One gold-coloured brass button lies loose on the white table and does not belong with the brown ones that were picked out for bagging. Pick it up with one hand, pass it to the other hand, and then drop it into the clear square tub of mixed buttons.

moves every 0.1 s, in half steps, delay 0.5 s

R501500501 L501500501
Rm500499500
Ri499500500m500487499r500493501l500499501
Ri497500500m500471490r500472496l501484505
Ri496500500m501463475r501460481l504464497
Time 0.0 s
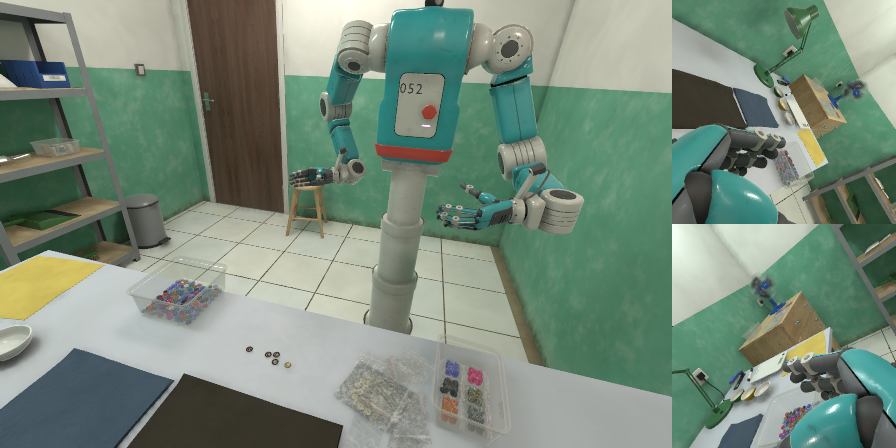C526 R481559440459498409409505540063t510492581i514569582m503570583r492570580l481569568e499519489 L552545374425484564565466568063t510508581i514431582m503430583r492430580l481431568e601536415

Rm501473471r502466465l505459479
Rr502483468l503474470
Rr501496481l501492475
Rm501499495r500500494l500500490
hold
Rl500500499 Lm500501500
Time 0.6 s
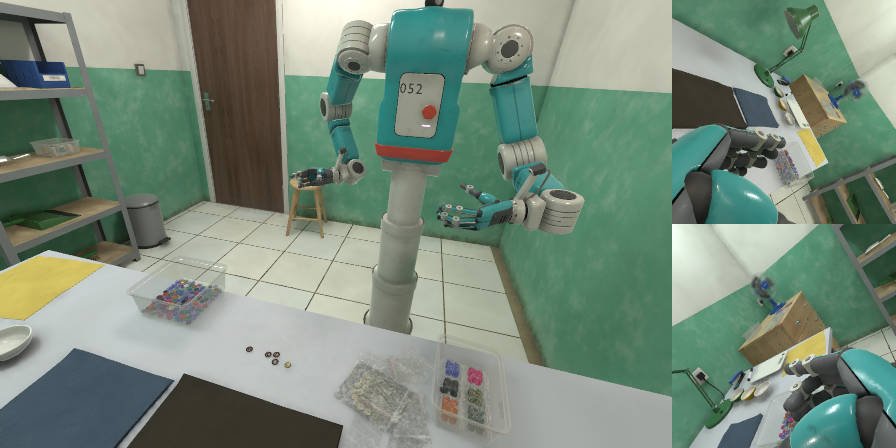C526 R481559440459498409409505540049t510492581i510569582m503532561r493530563l485534565e500519489 L552545374425484564565466568063t510508581i514431582m503430583r492430580l481431568e601536415

Rm500500499 Li499500500m500513499r500507501l500501501
Lt500500499i497500499m500529490r500528496l501516505
Rl500500499 Li496500498m501537475r501542478l504536497
Lt500500498i497500498m501527471r502534465l505541479
Rl501500499 Lr501516471l503526470
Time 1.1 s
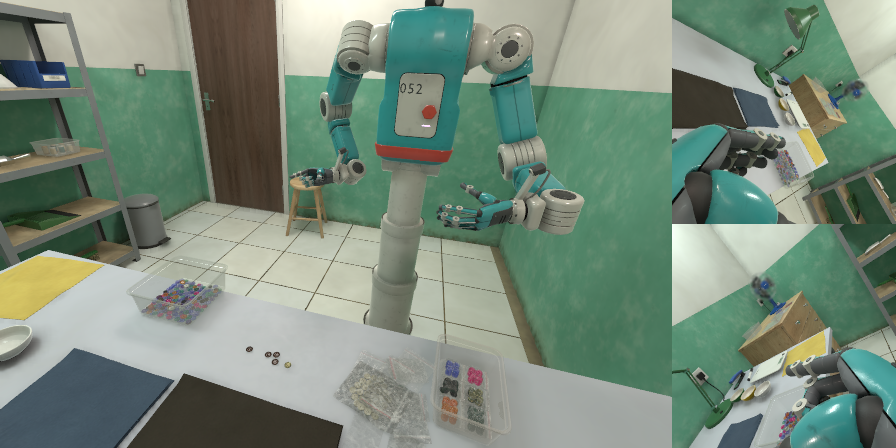C526 R481559440459498409409505540047t510492581i510569582m504529550r493526544l486525542e500519489 L552545374425484564565466568063t510508581i514431582m503430583r492430580l481431568e601536415

Ll501508475
Lm501501495l500500490
Rt500501500i500499500 Lr500500496l500499495
R497494494498496504500t500514501i500488501 L492496500496500498500t500494497i500509494
R496488484495492510500t500514501i500486501 L479490498490500495500t500488493i500511493m500500499
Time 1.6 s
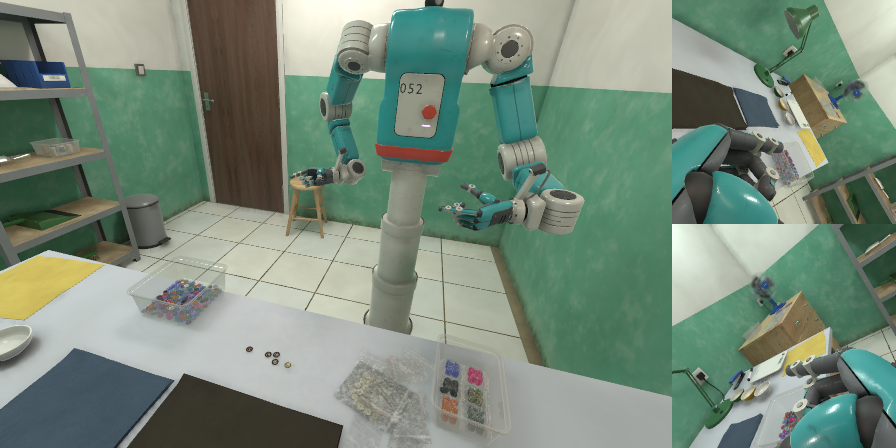C526 R481559440459498409409505540047t510492581i510569582m504529549r493526544l486525540e500519489 L552545374425484564565466568046t510507580i510432581m504470554r493474550l486475552e601536415

R496482471492486518500t500513500i500487500 L463486496482498492500t500489493i500510493
R493476460489480524500t500509500i500490500 L451482494475498490500t500491495i501509497
R492472453488478525500t500507500i500495500 L442478493472498487500t500490498i500509499
R491470451489476526500t500501500i500497500 L441478492472496487500t500496499i501506499
R491470451487476528500t500501500 L442478493472496487500t501487498i502513496m500500498r500500498l501500499
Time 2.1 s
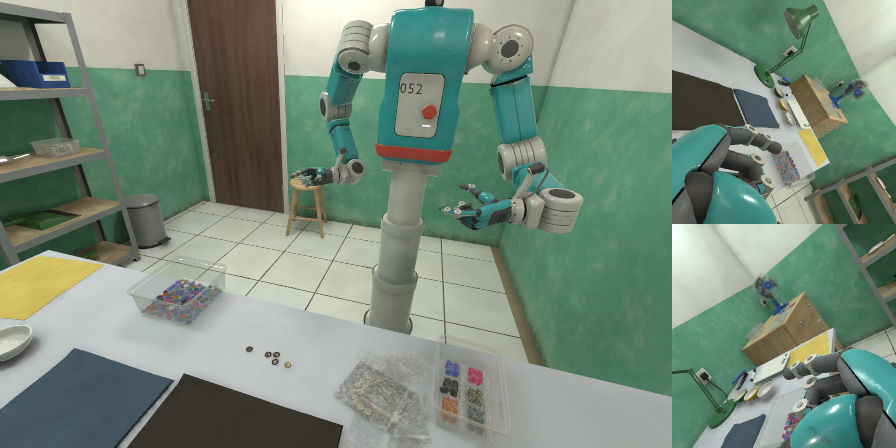C526 R481558438462496408407503538032t510502582i510559583m504529549r493526544l486525540e499519488 L550544374425487565565468569036t510501577i510440576m504471549r493474544l486474539e600536415

R492470453487476528500t500502499i500494499 L445478493471498489500t500499500i500502500m499500500r501500500l501500500
R492468453489476526500t501516497i502483496m500500498r500500498l500500499 L448480493471498489500m500500501
R492468453489478526500t500507499i501493499m500500499r500500499 L452482495472498487500t500502501i499495502m500500501r500500501
R492470453487478528500t500497501i500506501m500500501 L456482497472498487500
R494470452487476528500i499511502m500500501r500500501 L459482497471498489500
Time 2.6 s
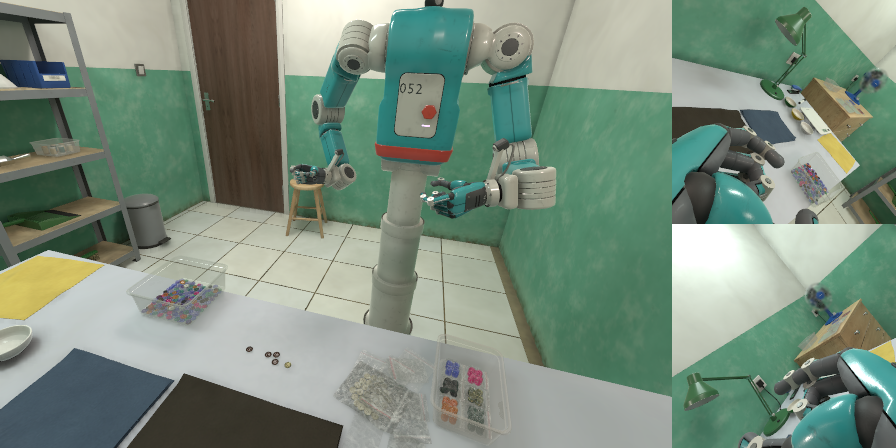C526 R479551426484479403403483519020t510510582i510550583m504529549r493526544l486525540e493522483 L535539371423511563560479577017t510488572i511452572m504471549r493474543l486474539e595537412

R492468453487476528500 L462484497471496489500
R492466453489478529500t500498500 L466486499472496487500e490492477
R491464454492480529500 L469486499472498487500e494490476
R489462456492480529500 L475486499472498487500
R488462457492482532500 L476488500471498489500
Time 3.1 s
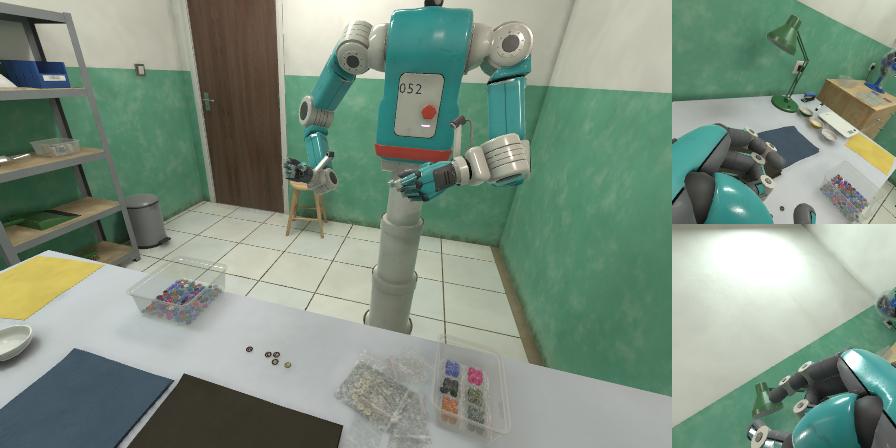C526 R477542412512468406408461502014t510514582i510547583m504529549r493526543l486525539e485524476 L522535369425536555557494582016t510487572i511451573m504471549r494474544l486474539e589536407

R486462461493484534500 L476488500471498489500e490490480
R485460463494486535500 L476490500472498487500e493488477
R483458464494486535500 L477490499472498487500e488488478
R483456467494488535500 L477488499472498487500e485488478
R483456470497492535500 L477488502472498487500e487486477
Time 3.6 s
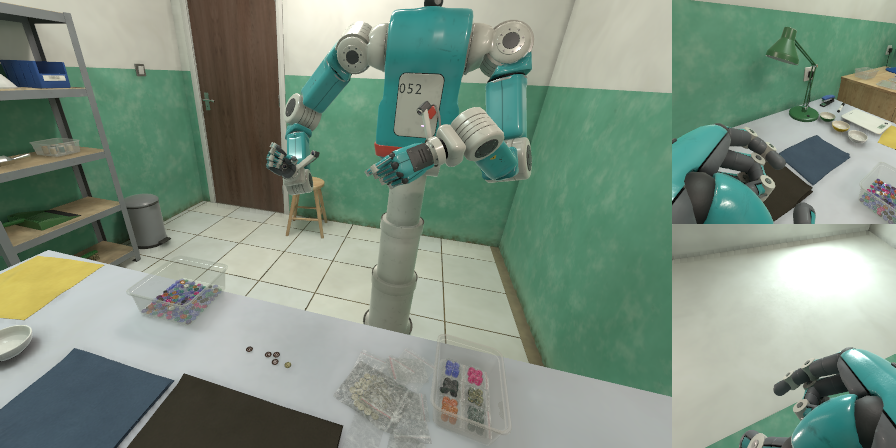C526 R475533400538467414423437490017t510512582i510550583m504529549r493526544l486525539e476522467 L513533368429557541555509583015t510487572i511451573m504471549r493474544l486474539e586534402

R481454471498494537500 L477490502471496489500e487484477
R480454475497496538500 L477490502471496489500e484482477
R478454479497498538500 L477490502472498487500e481482477
R478454479498498537500 L479490500472498487500e475484482
R478452482498500537500 L477490499472498487500
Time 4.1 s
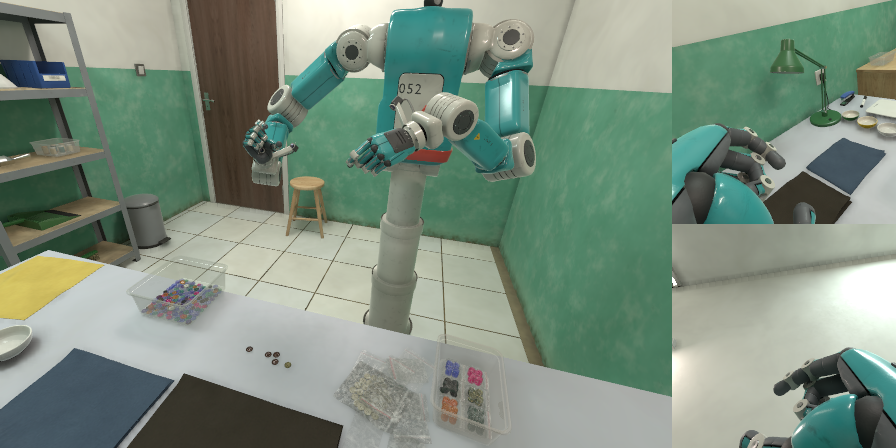C526 R470522390557479420449415486017t510512582i510550583m504529549r493526544l486525539e468517460 L506530367436574522556524580015t510487572i511451573m504471549r493474544l486474539e583531396

R478452485500502538500 L476490500471498489500
R478454485500502538500 L477490502471498489500
R478454485498502537500 L477490502472498487500
R479454484498502537500 L477490502472498487500
R479454484498502537500 L479490500472498487500
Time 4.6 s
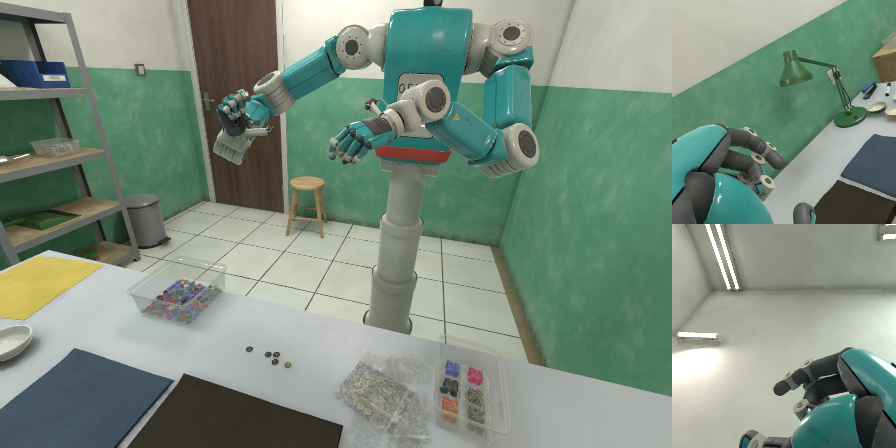C526 R463511383563499422482403487017t510512582i510550583m504529549r493526544l486525539e462509455 L500528366445584500557538573015t510487572i511451573m504471549r493474544l486474539e578527391

R482458486499502534500 L480492502475498490500
R488464490499502528500 L484494501479498492500
R492474494500502521500 L490494501483498494500
R497482497499500514500 L494496503490500495500e489486491
R501490501 L499498501494500497500
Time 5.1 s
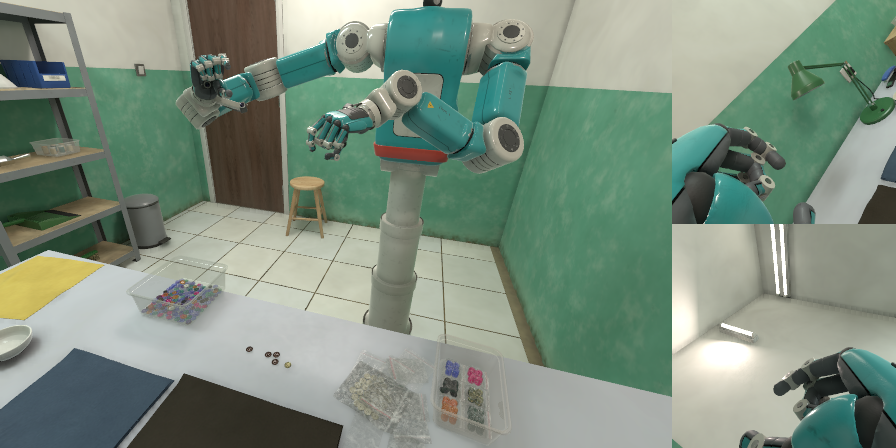C526 R456500378558519421516402488017t510512582i510550583m504529549r493526544l486525539e459501450 L493526365455586476561549563015t510487572i511451573m504471549r493474544l486474539e570525391

R504496502500500503500
L503498503
hold
hold
hold
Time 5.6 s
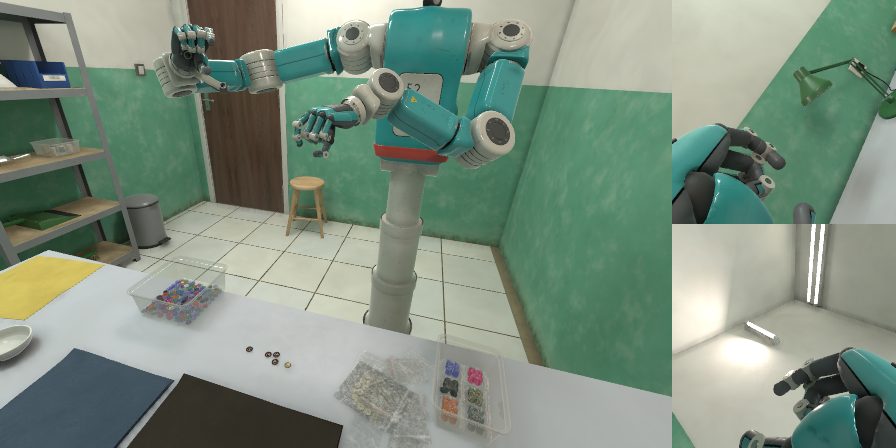C526 R453494376554528420532406488017t510512582i510550583m504529549r493526544l486525539e458499446 L489525365461585465563553557015t510487572i511451573m504471549r493474544l486474539e566523390

R507498505 L504498502
R510496505 L507498502
R511496506
L506498503
hold
R504498504
hold
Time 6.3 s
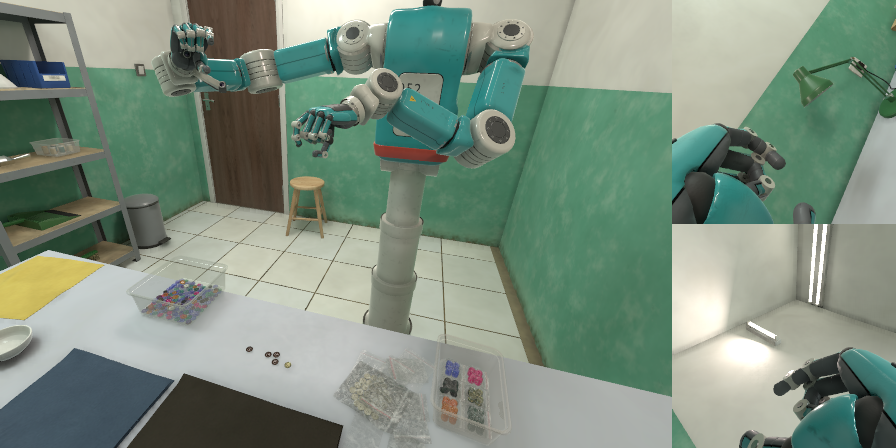C526 R453494376553529420533406488017t510512582i510550583m504529549r493526544l486525539e458499446 L489525365461585465563553557015t510487572i511451573m504471549r493474544l486474539e566523390

R506500503
R506504503e500508494 L504504502e494508503
R506512503e500516494 L504512502e493520507
R504520504e502526496 L503520503e493528510
R504526504e502534496 L503528503e493534510
R506534503e502540496 L503534503e493542510
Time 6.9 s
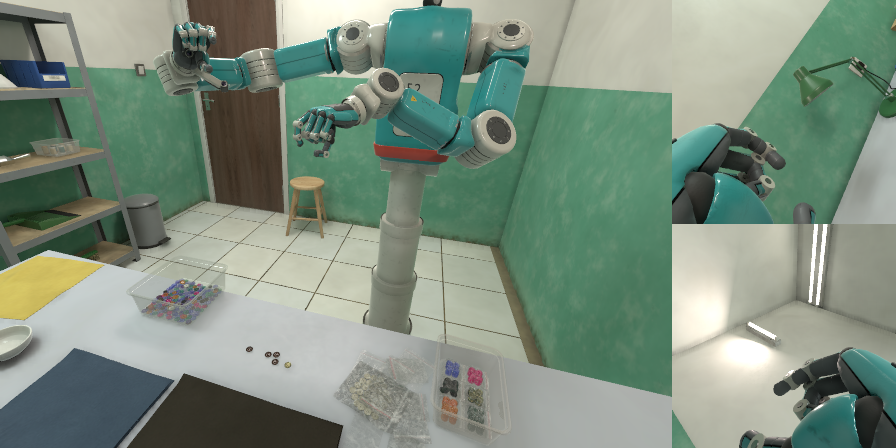C526 R454494376553529420533406488017t510512582i510550583m504529549r493526544l486525539e458498447 L490525365461585465563553557015t510487572i511451573m504471549r493474544l486474539e567523390

R506540503e500544494 L504542502e493548510
R506548503e500548494 L504548502e495550510
R506550503e500550494 L504552502e495550510
R506544503e500546494 L503544503e493546507
R504542504e499544496 L503542503e494544505
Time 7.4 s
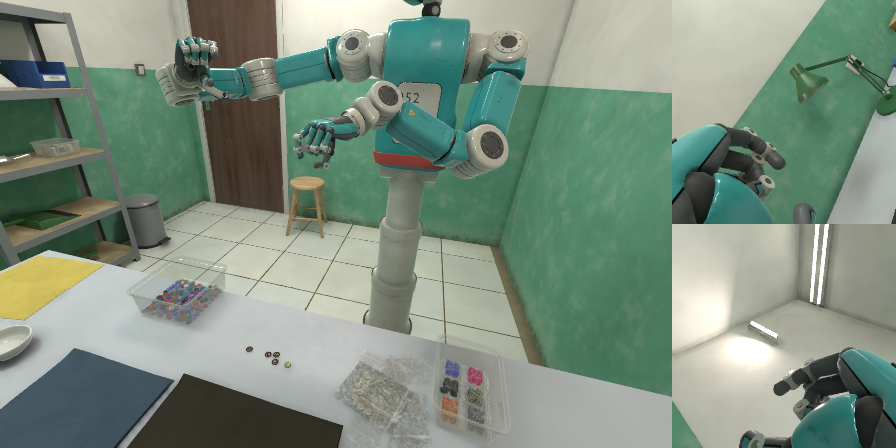C526 R454500376553529420533406488017t510512582i510550583m504529549r493526544l486525539e458505447 L490532365461585465563553557015t510487572i511451573m504471549r493474544l486474539e566531393

R504540504e500544497 L504540502e493544504
R506540503e500546497 L503540500e494544503
R506540503e499546496 L503540500e494544503
R506538503e499544496 L503540503e494544503
R506540503e500544497 L503540503e494544503
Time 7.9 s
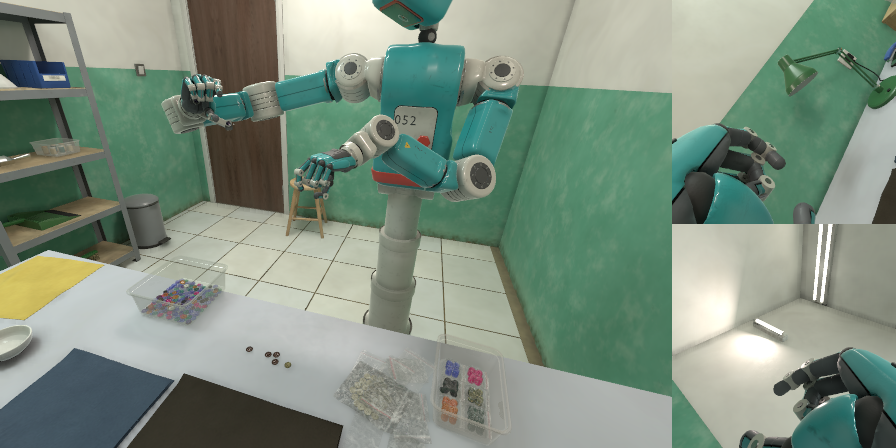C526 R454513376553529420533406488017t510512582i510550583m504529549r493526544l486525539e458517447 L490545365461585465563553557015t510487572i511451573m504471549r493474544l486474539e565545395

R506540503e500544497 L503540503e494544503
R504542504e499544496 L504542502e494544503
R504540504e499544496 L504540502e494544503
R506542503e499546496 L504542502e494544503
R506540503e499546496 L501542501e494544503
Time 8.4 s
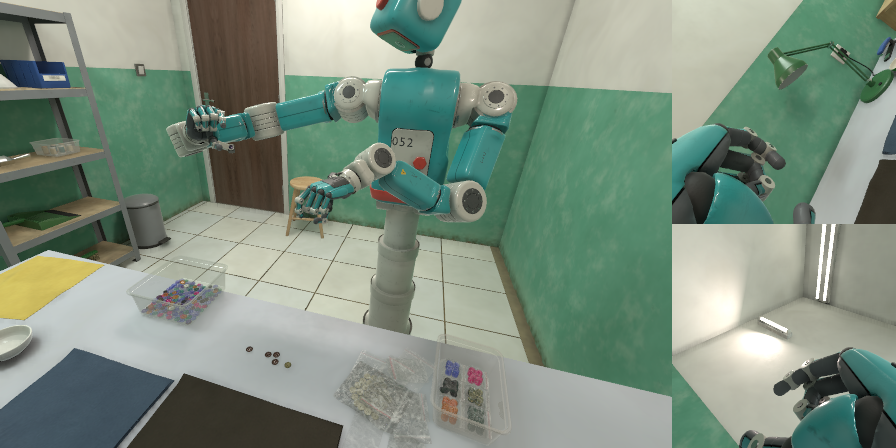C526 R454525376553529420533406488017t510512582i510550583m504529549r493526544l486525539e457528447 L490556365461585465563553556015t510487572i511451573m504471549r493474544l486474539e564557396

R506538503e499544496 L501540501e493544501
R504542504e499544496 L504540502e494544503
R504542504e499544496 L504540502e494544503
R504542502e499544496 L503542503e494544503
R504538502e499544496 L503540503e493544501
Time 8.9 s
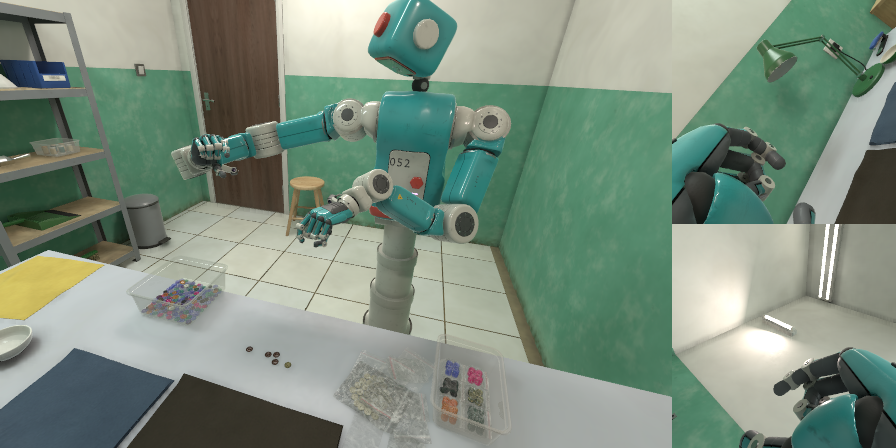C526 R454536376553529420533406488017t510512582i510550583m504529549r493526544l486525539e457539447 L490568365461585465563553557015t510487572i511451573m504471549r493474544l486474539e564570397

R506540503e500544497 L503540500e493544501
R504542504e499544499 L503542500e494544503
R504542504e500544497 L503542503e494544503
R506540503e500542497 L503540503e494544503
R506538503e499542499 L504540502e494544503
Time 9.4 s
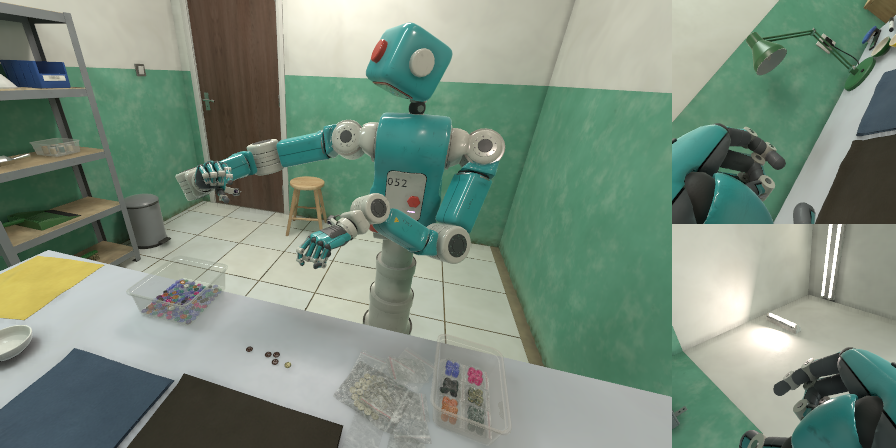C526 R454548376553529420533406488017t510512582i510550583m504529549r493526544l486525539e457550447 L490579365461585465563553557015t510487572i511451573m504471549r493474544l486474539e563582398

R504540504e499542499 L504542502e494544503
R504538504e499542499 L501538501e493542501
R506538503e499542499 L501538501e493542501
R506540503e499542499 L503540500e494544503
R504540504e499540499 L504540502e494544503
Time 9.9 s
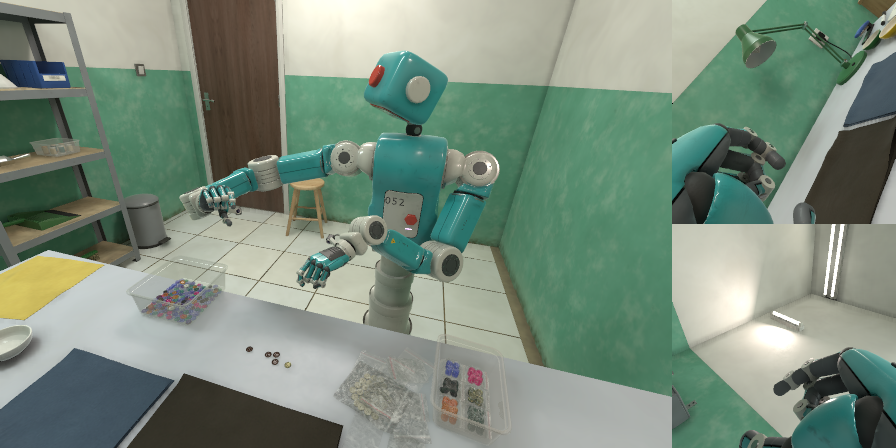C526 R454559376553529420533406488017t510512582i510550583m504529549r493526544l486525539e456561447 L490591365461585465563553557015t510487572i511451573m504471549r493474544l486474539e562595399

R504538504e499540499 L503538503e493544504
R504534504e499538499 L503536503e491542502
R504528504e497532500 L501530501e490540501
R504520504e497524500 L503520500e489532502
R506512503e499518499 L504512502e491520505
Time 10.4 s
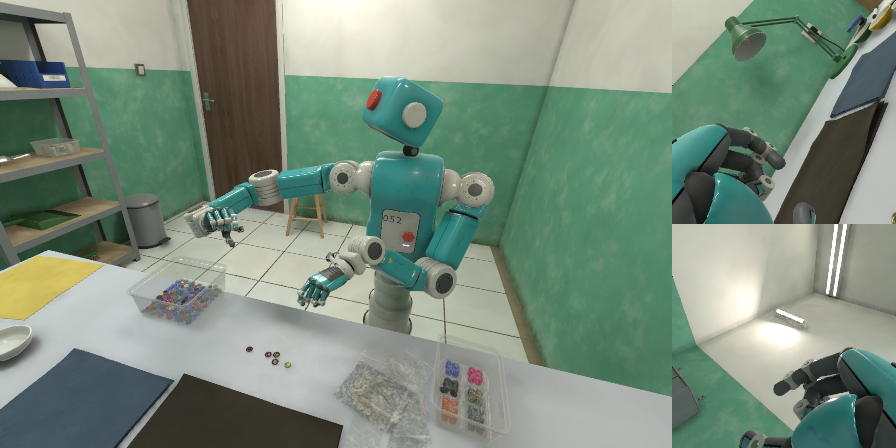C526 R454570376553529420533406488017t510512582i510550583m504529549r493526544l486525539e456571448 L490602365461585465563553557015t510487572i511451573m504471549r493474544l486474539e561607400

hold
R505500506
hold
hold
hold
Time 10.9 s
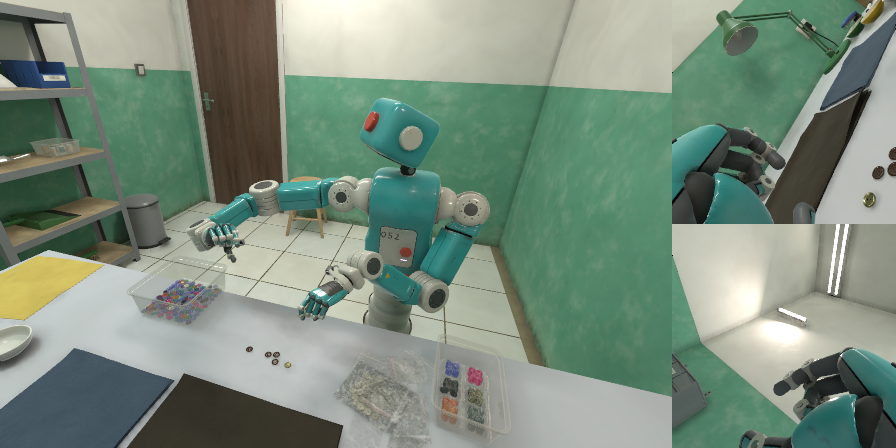C526 R454577376553529420533406488017t510512582i510550583m504529549r493526544l486525539e455577448 L490609365461585465563553557015t510487572i511451573m504471549r493474544l486474539e559616401

L496508498504502496500
L490518493510502488500e488486478
L486528488515504481500e485478465
L482536486519504477500e482470460
L481538485521504475500e478464461
L479538484521506475500e475460463
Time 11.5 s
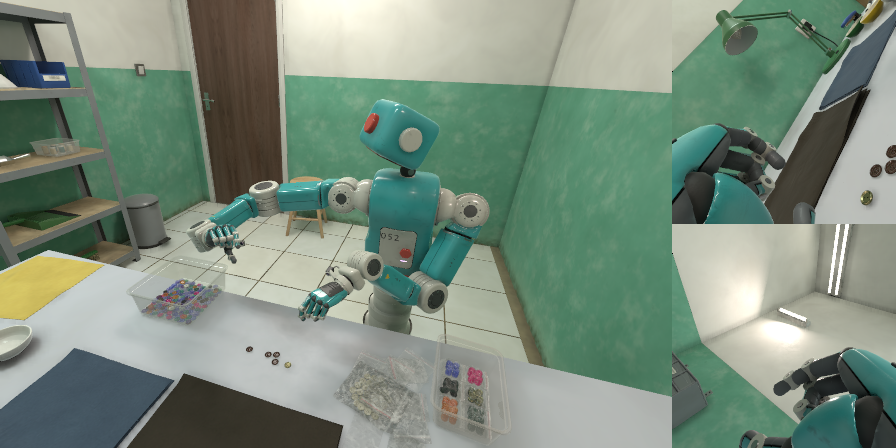C526 R454577376553529420533406488017t510512582i510550583m504529549r493526544l486525539e455577448 L490609365461585465564552557015t510487572i511451573m504471549r493474544l486474539e559616401

L479538484521506475500e470454465
L481536485521504475500e467450470
L486530488518504478500e467450479
L489524491515504484500e471454486
L493518495509502489500e476464492
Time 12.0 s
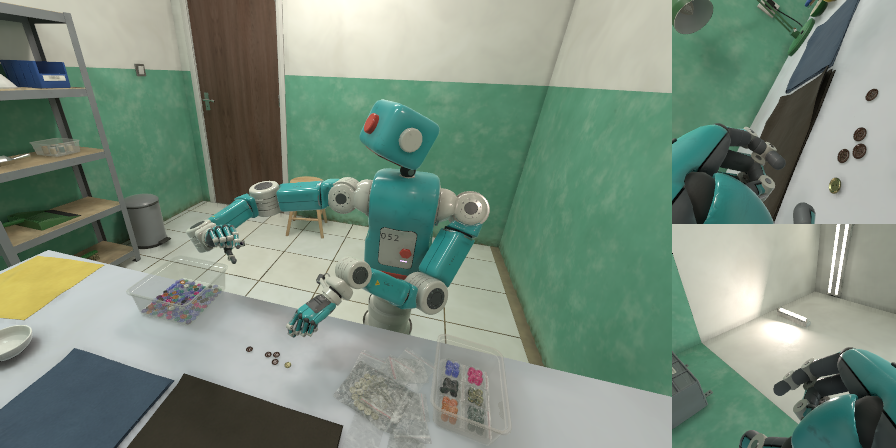C526 R454577376553529420533406488017t510512582i510550583m504529549r493526544l486525539e455577448 L485618361478596481574530561015t510487572i511451573m504471549r493474544l486474539e554608392

L497510497506500492500e480474496
L501504499e487484498
hold
hold
hold
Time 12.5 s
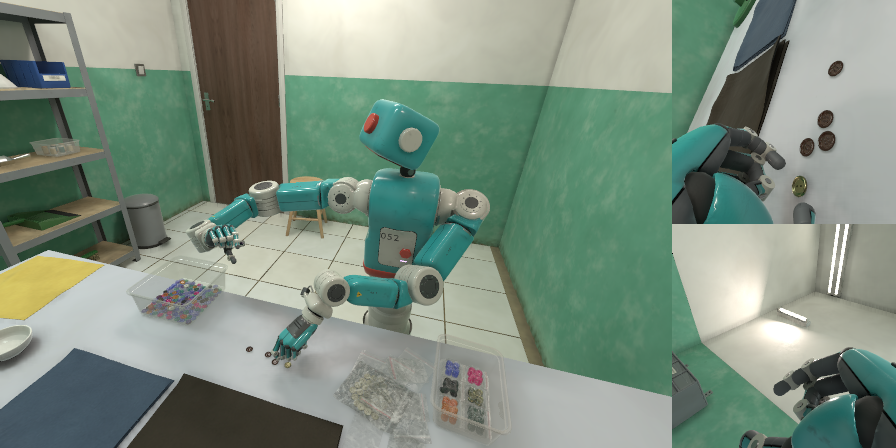C526 R454577376553529420533406488017t510512582i510550583m504529549r493526544l486525539e455577448 L481627358496600497579505561015t510487572i511451573m504471549r493474544l486474539e547597386

L504500502
L504502499
L504504496
L503506494e496486496
L503506494e495484494
L504504496e494488497
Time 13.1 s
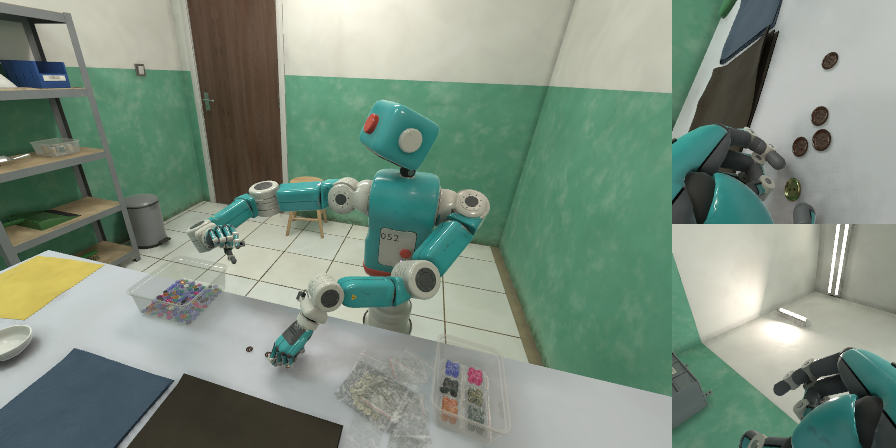C526 R454577376553529420533406488017t510512582i510550583m504529549r493526544l486525539e455577448 L480628357499600499579501561015t510487572i511451573m504471549r493474544l486474539e546596386

L504502499e494490500
L504504499e494490500
L506498503e497500503
Lt500501500
L504498504
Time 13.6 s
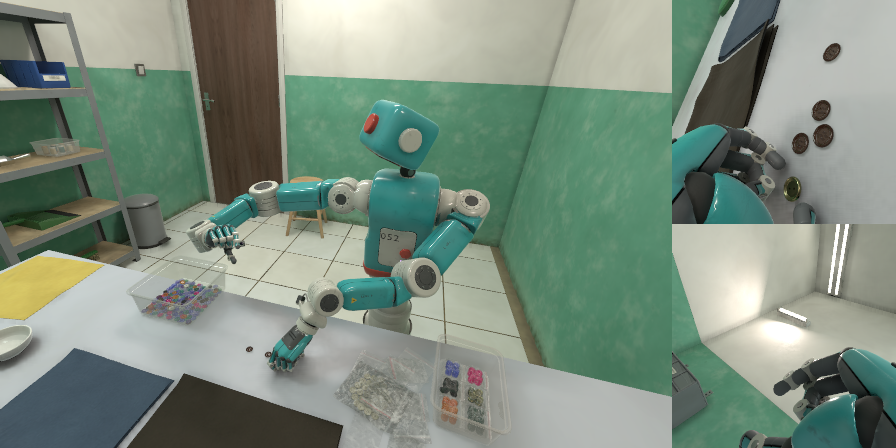C526 R454577376553529420533406488017t510512582i510550583m504529549r493526544l486525539e455577448 L480630356499600499579501561015t511487572i511451573m504471549r493474544l486474539e546594385

hold
hold
hold
Lt501494500i501505500
hold
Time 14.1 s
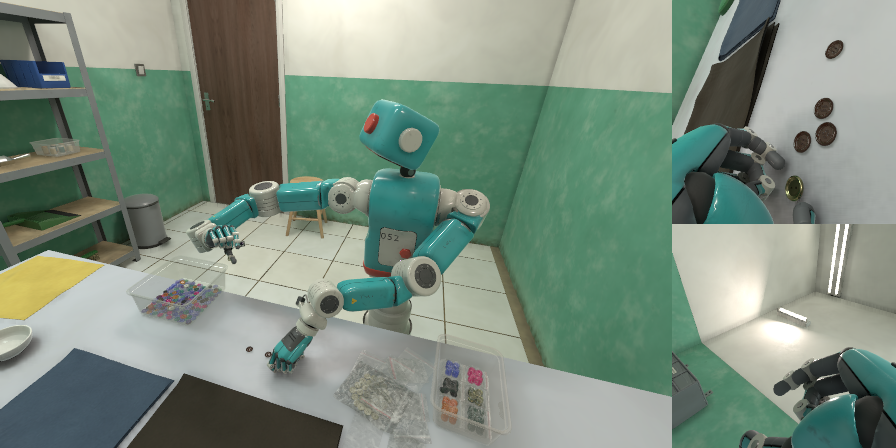C526 R454577376553529420533406488017t510512582i510550583m504529549r493526544l486525539e455577448 L480630355499600499579501561016t511487572i511451573m504471549r493474544l486474539e546594385

hold
Li500505500
Li500505500
hold
Lt499504500i500505500
Li500505500
hold
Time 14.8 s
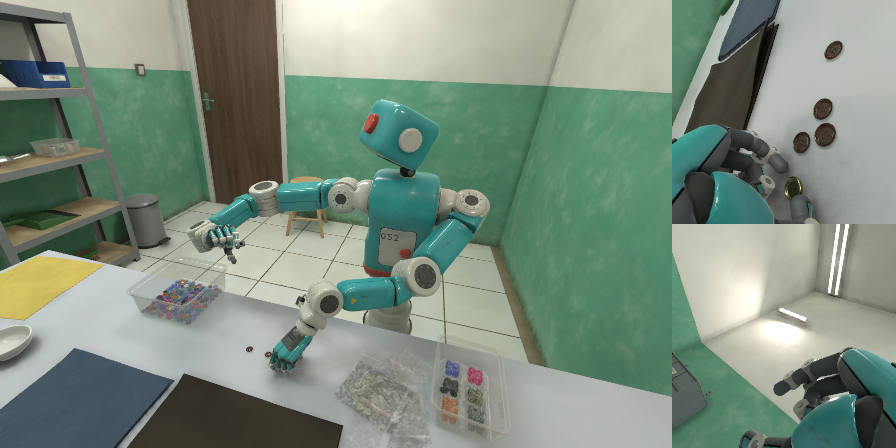C526 R454577376553529420533406488017t510512582i510550583m504529549r493526544l486525539e455577448 L480630356499600499579501561008t512482572i512456573m504471549r493474544l486474539e546594385

Li501505500
Lt500498500i500501500
Lt501493499i501503498m500500499r500500499
Lt501492498i501504497m500500498r500500498l500500498
Lt501492498i501506497
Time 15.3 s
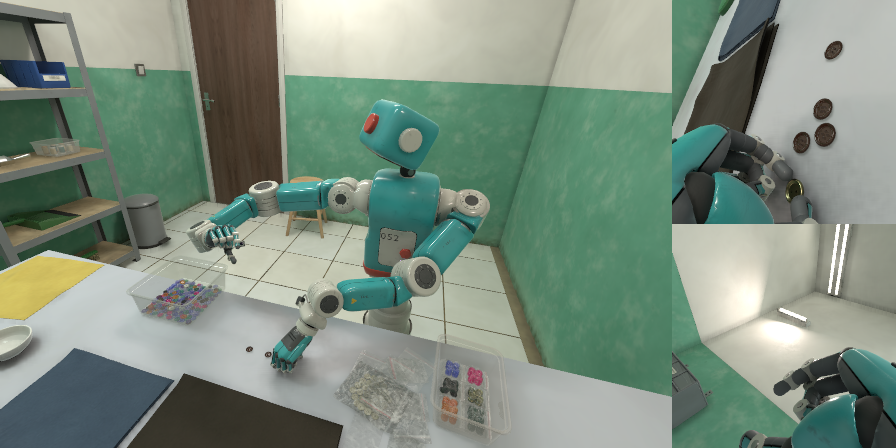C526 R454577376553529420533406488017t510512582i510550583m504529549r493526544l486525539e455577448 L480630356499600499579501561007t511485572i512463573m504471549r493474544l486474539e546594385

Lm500500498r500500498
Lm500500498r500500498l500500498
Lm500500498
hold
Lm500500498r500500498l500500499
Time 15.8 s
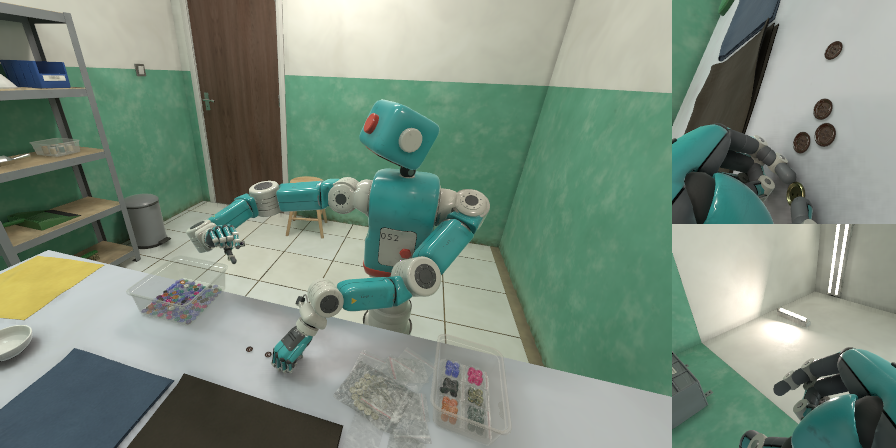C526 R454577376553529420533406488017t510512582i510550583m504529549r493526544l486525539e455577448 L480630356499600499579501561005t511483572i513464573m504471548r494474542l486474538e546594385

L506496503
L506490503
L504484502
L504478502e500484489
L506474503m500499499r500499500l500499499
L506474503
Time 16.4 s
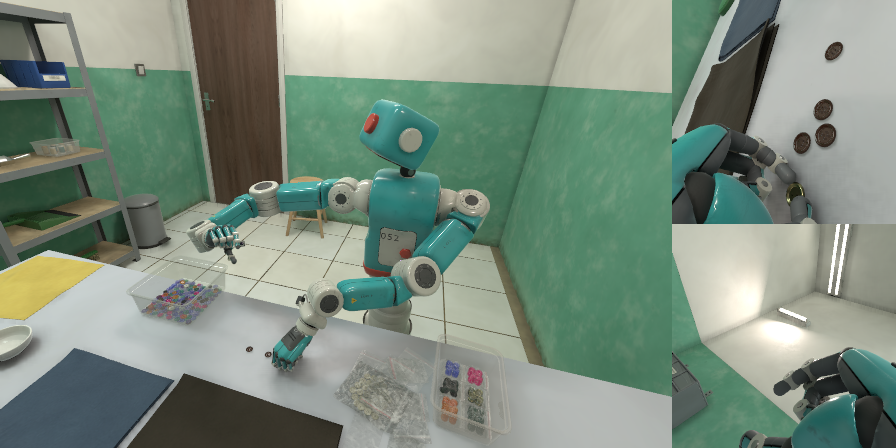C526 R454577376553529420533406488017t510512582i510550583m504529549r493526544l486525539e455577448 L480629356499600499580501561005t511483572i512464573m504471544r494474539l486474535e546594385

L503480503
hold
hold
hold
R519506497499502501500 L504476502e502480490
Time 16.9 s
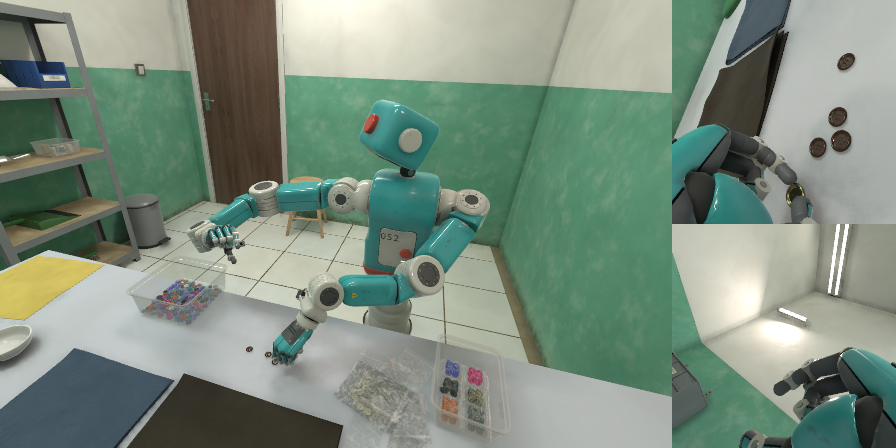C526 R454577376553529420533406488017t510512582i510550583m504529549r493526544l486525539e455577448 L480624356499600499580501561006t511483573i512464573m504471543r494473539l486473535e547592382

R532514487497504503500 L504454502501502501500e505468482
R546522477498504504500 L509438495502504509500e513466472
R555528471497506506500 L512432489506508516500e523466468
R561530469495506507500 L515442484510510523500e530474470
R561530469497506506500 L516458482514512528500e534488475
R559530467496506504500 L516468479514512530500e532494479
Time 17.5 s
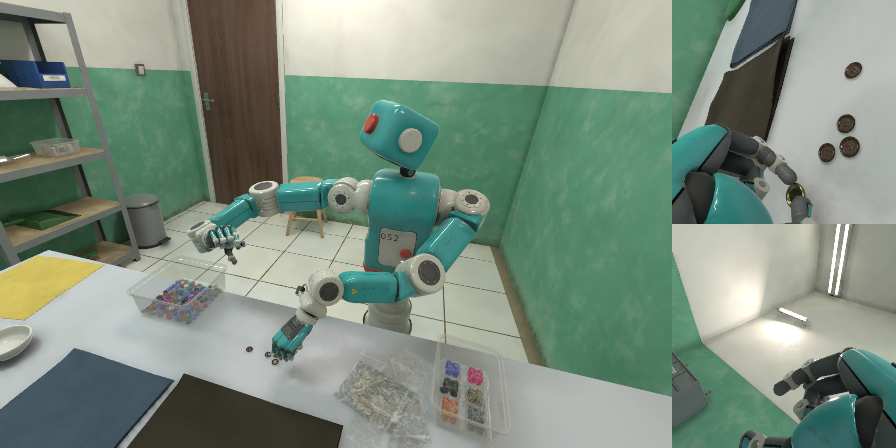C526 R455578375552529420533406488017t510512582i510550583m504529549r493526544l486525539e455578448 L480620355499600499580502561006t511483573i512464573m504470543r494473539l486473534e548588380

R557530467494506505500 L516470479513512529500e529494481
R557530464495506507500 L516470479513512529500e526496487
R553530463497506506500 L515470481513512529500e517502492
R540522464 L514474482510510526500e510504496
R528514469 L512480486508508520500
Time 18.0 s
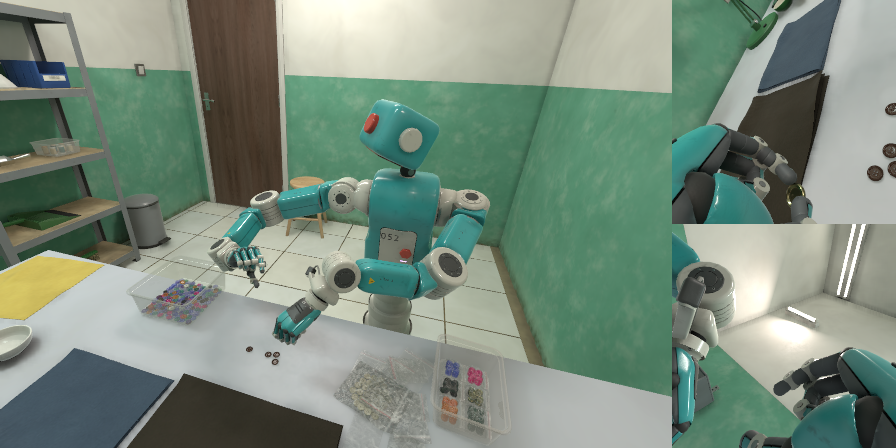C526 R469587366547528416537408489017t510512582i510550583m504529549r493526544l486525539e457587445 L482606352481598509583511554006t511483573i512464573m504470543r494473539l486473534e556583372

R518508475 L509486492505506514500
R512504484 L506490497504504510500
R507502493 L504494502
L504496504501500501500
L504498504
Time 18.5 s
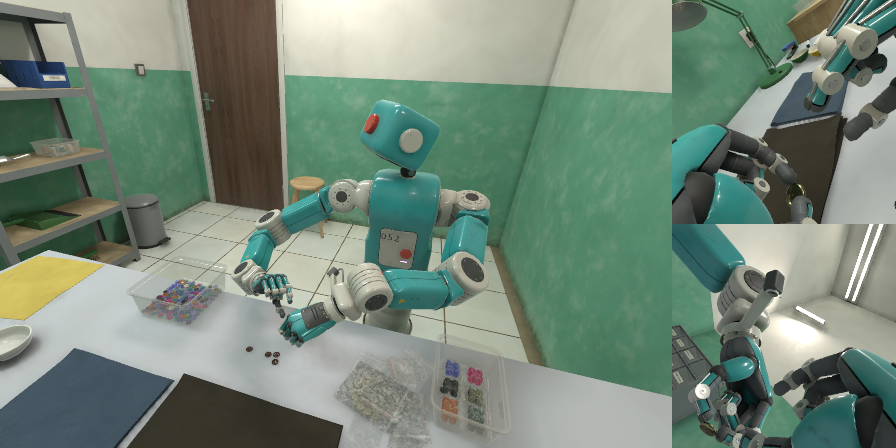C526 R481594355542527413539409490017t510512582i510550583m504529549r493526544l486525539e461597437 L485599346459588522584527548006t511483573i512464573m504470543r494473539l486473534e562583370

hold
hold
hold
R501498501 L504498504
R499498501
